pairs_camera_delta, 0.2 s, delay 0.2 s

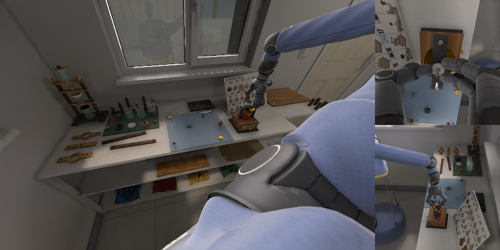R 415 -134 829, -2 71 70, 17 69 -70, 14, tips 0 -21 158, 15 16 160, -15 15 160. Base. Camera 628, 0 -75 -66

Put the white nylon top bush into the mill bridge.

position x=+0 y=+7 z=+6 grip=-4 thumb thumb_x=+0 thumb_y=+2 thumb_z=-1 index index_x=+0 index_y=-2 index_z=-1 middle middle_x=+0 middle_y=-2 middle_z=-1 | base forward=+0 left=+0 turn_left=+0.0
